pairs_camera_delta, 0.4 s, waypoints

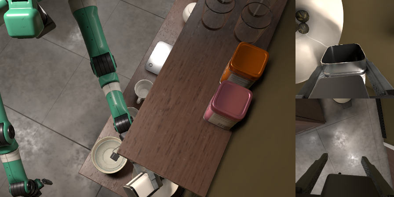R -484 416 1352, 0 32 95, -78 60 -21, 80. L 7 317 1092, 38 92 5, 48 -15 -87, 73. Base. Camera 2076, 0 -32 -95

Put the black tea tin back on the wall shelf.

R: position x=+0 y=+0 z=-1 | L: position x=-26 y=-11 z=-32 rotation rx=+15.4 ry=+42.3 rz=+1.1 grip=-5 | base forward=+0 left=+0 turn_left=+0.0
